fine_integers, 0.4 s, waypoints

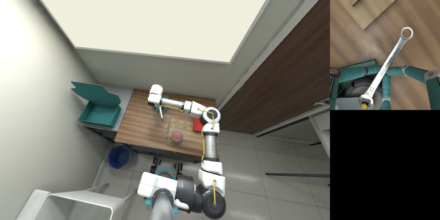R 552 160 96, 2 -5 -100, -39 92 -6, 9, tips 0 -15 199, 6 6 197, -5 6 198. Camera 108 13 968, 47 11 -87, 23 -97 0
55211,16029,9623,-6293,30639,-910,895,0,-1548,19911,589,646,19693,-540,643,19771

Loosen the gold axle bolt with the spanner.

55734,16377,9618,-6549,30591,-888,0,0,-559,19607,187,110,19464,-28,-15,19506
